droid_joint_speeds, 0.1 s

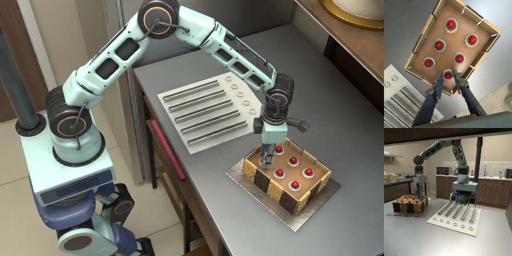R joints 5 41 -28 90 22 54 -16, 530 -221 95, 1 -1 -100, -40 -92 0, 30. Torso joints 386. Base. Camera 6 -821 1140, 27 58 -77, 91 -42 1

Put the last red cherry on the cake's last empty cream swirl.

[-0.03, -0.11, -0.04, -0.04, -0.06, 0.14, 0.04, 0.78, 0.000, 0.000, 0.000, 0.00]
